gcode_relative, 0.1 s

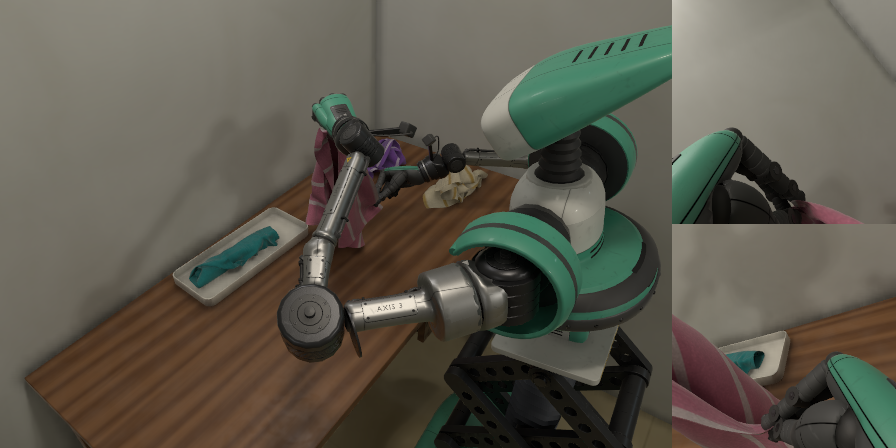R 484 -130 910, 15 85 -50, 97 -22 -8, 0, tips 15 44 125, 26 46 124, 6 49 126, -10 43 56, -22 42 51. L 516 -3 1177, 56 -42 -72, -57 43 -70, 0, tips 13 -35 125, 25 -47 125, 7 -47 125, -10 -43 56, -22 -42 51. Base. Camera -70 814 1708, 46 -63 -62, -83 -56 -4

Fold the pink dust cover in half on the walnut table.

T1 G91 G1 X1.5 Y-5.7 Z7.4 A-3.1 B-1.7 C0.0 S0.0
T2 G91 G1 X0.1 Y8.5 Z-0.4 A0.5 B0.0 C0.5 S0.0
